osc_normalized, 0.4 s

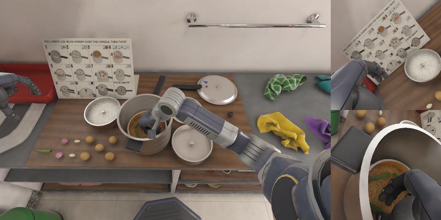R 419 -8 92, -11 -18 -98, 52 83 -21, 16, tips 15 31 125, 24 62 125, 6 62 126, -10 41 66, -21 39 60. L 456 357 315, 0 0 -100, -97 26 0, 80, tips 15 1 124, 23 -93 125, 6 -95 125, -10 -41 66, -22 -39 60. Base. Head -9 54. Camera 105 -10 694, 57 -9 -82, -15 -99 0

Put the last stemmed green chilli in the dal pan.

[0.018, -0.123, 0.504, 0.024, -0.014, -0.086, 0.68, 0.000, 0.000, 0.000, 0.000, 0.000, 0.000, 0.000, 0.000, 0.000, 0.000, 0.000, 0.000, 0.000, 0.000, 0.000, -0.030, 0.263, -0.518, -0.006, -0.011, 0.013, 0.09, 0.000, -0.099, 0.001, 0.000, 0.096, -0.001, 0.000, 0.098, 0.000, 0.000, 0.000, 0.000, 0.000, 0.000, 0.000, 0.000, 0.000, 0.000, 0.000, 0.000]
